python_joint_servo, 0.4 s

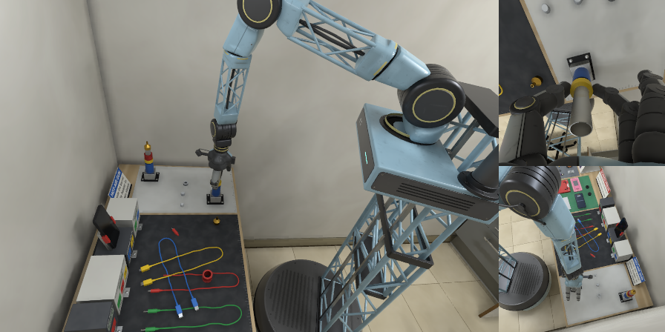R joints 3 71 -6 104 47 8 34, 627 -85 903, 0 0 -100, 8 -100 0, 33, tips 0 -30 176, 30 99 175, 0 26 178, -30 103 173. Torso joints 867. Camera 399 788 1752, 9 -77 -63, -96 -24 16
arm.servo_j([0.057, 1.232, -0.107, 1.813, 0.819, 0.144, 0.585])
arm.gripper.move(0.033)
arm.move_thumb(0.000, -0.030, 0.176)
arm.move_index(0.030, 0.099, 0.175)
arm.move_middle(0.000, 0.026, 0.178)
arm.move_ring(-0.030, 0.103, 0.173)
torso.move(0.867)

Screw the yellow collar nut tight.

arm.servo_j([-0.043, 1.245, -0.222, 1.820, 1.212, 0.229, 1.115])
arm.gripper.move(0.018)
arm.move_thumb(0.000, -0.014, 0.171)
arm.move_middle(0.000, 0.006, 0.171)
arm.move_ring(-0.030, 0.102, 0.173)
torso.move(0.866)
